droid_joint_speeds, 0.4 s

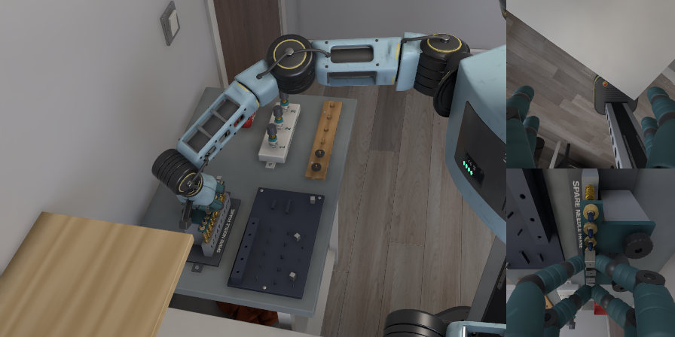R joints 94 34 -117 59 -87 93 -122, 540 -365 120, -25 -36 -90, 82 -57 0, 5, tips 19 -11 130, 19 10 130, -19 6 130, -19 -4 130. L joints 151 47 -147 109 -56 75 -52, 443 260 285, 0 0 -100, 0 -100 0, 112, tips 19 66 131, 19 -66 131, -19 -66 131, -19 66 131. Torso joints 778. Base. Camera 628 460 1072, -16 -66 -73, -93 35 -11

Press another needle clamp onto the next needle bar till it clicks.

[0.00, 0.00, 0.00, 0.00, 0.00, 0.00, 0.00, 1.00, 0.000, -0.005, 0.003, 0.000, 0.010, 0.006, 0.000, 0.007, 0.005, 0.000, -0.010, 0.006, 0.00, 0.00, 0.00, 0.00, 0.00, 0.00, 0.00, 0.00, 0.000, 0.000, 0.000, 0.000, 0.000, 0.000, 0.000, 0.000, 0.000, 0.000, 0.000, 0.000, 0.000, 0.000, 0.000, 0.000]
